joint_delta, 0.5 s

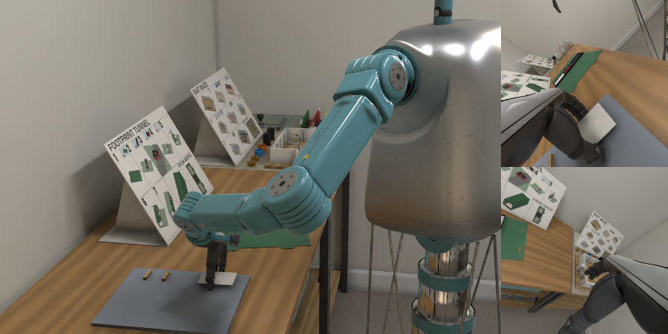R joints 24 43 -3 129 40 -100 28, 441 -316 252, 0 0 -100, 100 0 0, 96, tips 15 -12 123, 21 106 124, 4 106 125. L joints -11 57 -2 93 93 -54 -71, 347 403 23, 4 0 -100, -53 85 -2, 60, tips 15 -7 125, 21 -82 126, 4 -81 126. Torso joints 373. Base. Camera -674 1331 733, 66 -68 -32, -72 -69 -3

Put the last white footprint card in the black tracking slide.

L493505508509506500504494t500497500i500504500m500503500 B500500500
